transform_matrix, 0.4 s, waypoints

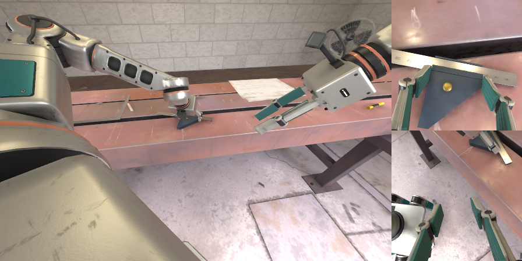R 525 68 1045, -18 58 -80, 95 30 0, 52. L 595 387 875, 52 25 -82, 43 -91 0, 89. Camera 187 49 1266, 60 44 -67, 59 -81 0
right matrix: -0.238 0.954 -0.181 0.525 0.761 0.299 0.576 0.068 0.604 0.000 -0.797 1.045; gripper: 0.052
left matrix: 0.738 0.425 0.524 0.595 0.347 -0.905 0.246 0.387 0.579 0.001 -0.815 0.875; gripper: 0.089

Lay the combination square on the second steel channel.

right matrix: -0.239 0.954 -0.180 0.525 0.761 0.299 0.575 0.068 0.603 0.001 -0.798 1.045
left matrix: 0.707 0.496 0.504 0.603 0.405 -0.868 0.287 0.417 0.580 0.001 -0.814 0.910; gripper: 0.077
